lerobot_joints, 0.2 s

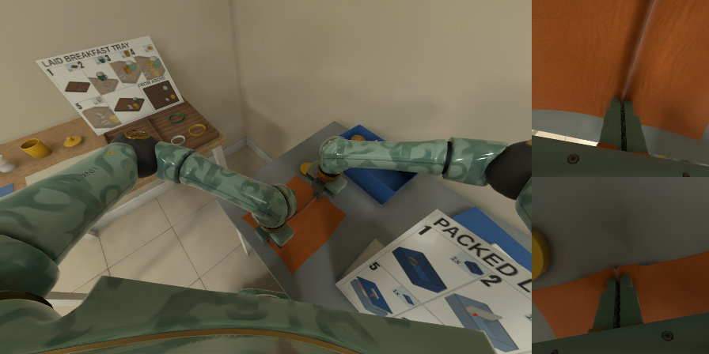R joints 87 28 -110 93 100 -78 -48, 472 -134 13, 1 -1 -100, -66 -75 0, 3. L joints 77 14 -106 113 91 -95 92, 308 12 13, 0 -1 -100, -66 -75 1, 2. Torso joints 325. Base. Head 7 54. Camera 142 9 551, 58 7 -81, 12 -99 0
{"right_j1.pos": 87.1, "right_j2.pos": 28.3, "right_j3.pos": -109.8, "right_j4.pos": 92.8, "right_j5.pos": 100.1, "right_j6.pos": -78.2, "right_j7.pos": -47.9, "right_grip.pos": 3, "left_j1.pos": 76.7, "left_j2.pos": 14.3, "left_j3.pos": -106.2, "left_j4.pos": 113.1, "left_j5.pos": 91.2, "left_j6.pos": -94.6, "left_j7.pos": 91.6, "left_grip.pos": 2, "t1.pos": 325.0, "forward.pos": 0.0, "left.pos": 0.0, "turn_left.pos": 0.0, "pan.pos": 6.9, "tilt.pos": 54.5}

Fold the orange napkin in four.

{"right_j1.pos": 86.8, "right_j2.pos": 28.2, "right_j3.pos": -109.8, "right_j4.pos": 92.4, "right_j5.pos": 99.8, "right_j6.pos": -78.0, "right_j7.pos": -48.2, "right_grip.pos": 5, "left_j1.pos": 76.6, "left_j2.pos": 14.4, "left_j3.pos": -106.2, "left_j4.pos": 113.0, "left_j5.pos": 91.1, "left_j6.pos": -94.5, "left_j7.pos": 91.4, "left_grip.pos": 4, "t1.pos": 324.7, "forward.pos": 0.0, "left.pos": 0.0, "turn_left.pos": 0.0, "pan.pos": 6.8, "tilt.pos": 54.5}
